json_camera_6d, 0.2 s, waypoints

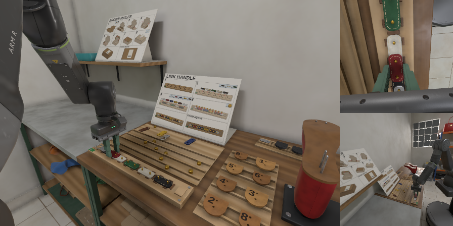R -213 143 616, 1 94 35, -58 29 -76, 25. Base. Camera 381, -1 -94 -35
{"arm": {"position": [-0.213, 0.143, 0.616], "rotation": [0.814, 0.194, -0.547, -0.580, 0.290, -0.761], "gripper": 0.025}, "base": [0.000, 0.000, 0.000]}

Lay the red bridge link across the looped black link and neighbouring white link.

{"arm": {"position": [-0.214, 0.144, 0.616], "rotation": [0.814, 0.194, -0.547, -0.580, 0.291, -0.761], "gripper": 0.035}, "base": [0.000, 0.000, 0.000]}
